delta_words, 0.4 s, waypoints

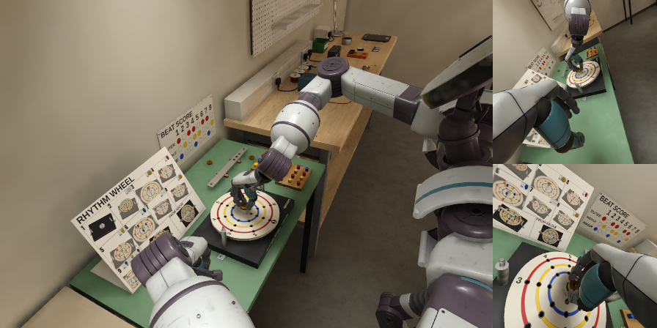R -33 822 866, 0 100 -1, -71 0 70, 16, tips 22 41 152, 35 79 154, 9 77 153. L -146 709 481, -1 100 0, -5 0 -100, 42, tips 22 -27 153, 34 -89 154, 9 -89 154. Base. Camera 923, -2 60 80, 100 4 0

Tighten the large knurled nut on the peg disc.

R left 1 up 1 near 1 tipaway 1 cw 39 close 15t500518494i497487496m499493498 L right 1 up 1 away 1t500500500i500500500m500499500 B500500500
